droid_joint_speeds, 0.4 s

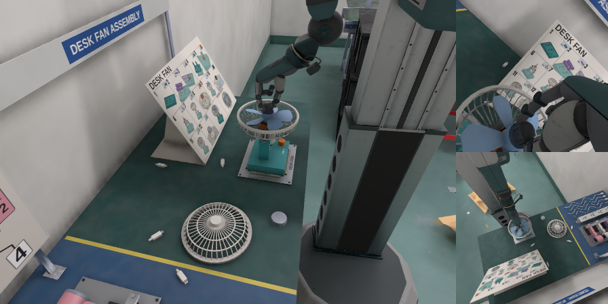R joints 98 59 134 -51 0, 21 -376 203, 0 -1 -100, -14 -99 1, 1, tips 1 35 124, 29 59 126, 6 43 69. Torso joints 939. Base. Camera 728 -350 608, -76 -16 -63, -17 98 -4

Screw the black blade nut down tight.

[0.00, 0.00, 0.00, 0.00, 0.00, 1.00, 0.013, -0.009, -0.004, -0.007, 0.005, -0.002, 0.000, 0.000, 0.004, 0.000, 0.000, 0.000, 0.000]
